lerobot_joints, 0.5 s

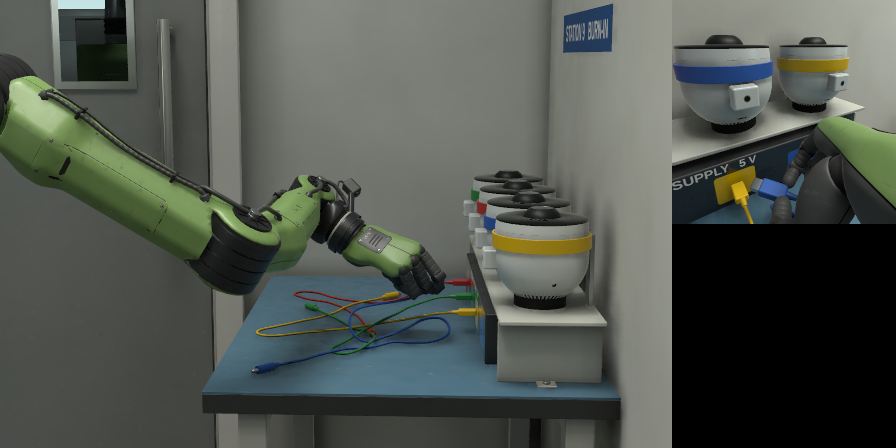R joints 6 57 91 -98 131, 420 -652 62, 37 -46 -80, -62 -77 16, 4, tips 18 33 107, 18 59 109, 6 45 63, -10 43 56. Torso joints 616. Base. Camera -1082 -840 406, 97 21 -16, 21 -98 -1
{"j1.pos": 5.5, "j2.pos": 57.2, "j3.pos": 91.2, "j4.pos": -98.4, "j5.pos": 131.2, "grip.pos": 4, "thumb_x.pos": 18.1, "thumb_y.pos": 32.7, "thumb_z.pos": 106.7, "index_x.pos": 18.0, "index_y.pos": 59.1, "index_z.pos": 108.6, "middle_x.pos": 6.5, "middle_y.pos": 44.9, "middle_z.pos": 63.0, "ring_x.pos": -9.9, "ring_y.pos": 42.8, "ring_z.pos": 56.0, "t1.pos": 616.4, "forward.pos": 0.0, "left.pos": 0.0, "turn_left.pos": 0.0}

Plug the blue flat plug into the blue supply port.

{"j1.pos": 20.0, "j2.pos": 52.5, "j3.pos": 70.7, "j4.pos": -112.3, "j5.pos": 143.0, "grip.pos": 0, "thumb_x.pos": 18.1, "thumb_y.pos": 37.7, "thumb_z.pos": 104.7, "index_x.pos": 19.0, "index_y.pos": 53.1, "index_z.pos": 105.6, "middle_x.pos": 6.5, "middle_y.pos": 44.9, "middle_z.pos": 62.0, "ring_x.pos": -9.9, "ring_y.pos": 43.4, "ring_z.pos": 55.5, "t1.pos": 616.4, "forward.pos": 0.0, "left.pos": 0.0, "turn_left.pos": 0.0}
